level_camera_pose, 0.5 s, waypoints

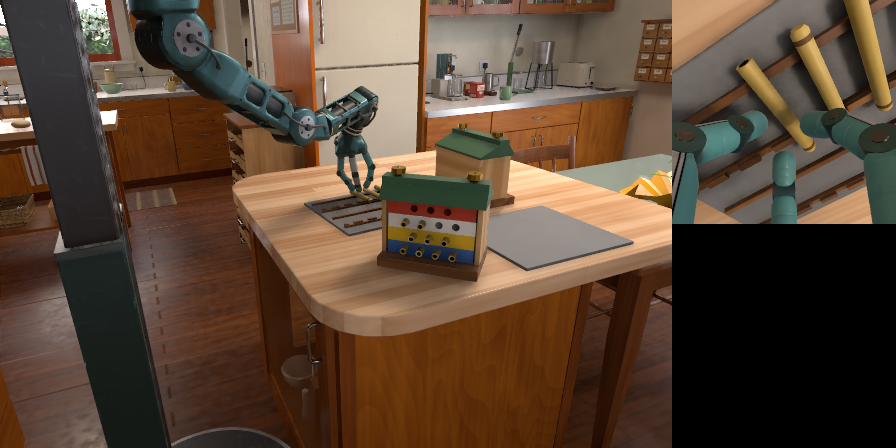R 53 412 1344, 18 98 -12, 82 -21 -54, 29, tips 0 -23 153, 20 11 152, -20 11 152. Base. Camera 1377, -1 37 93, 100 3 0
R513603586518598488582479446029t500500500i500500500m500500500 B500500500

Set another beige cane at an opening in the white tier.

R513603587518598488583478449043t500493499i506504500m494503500
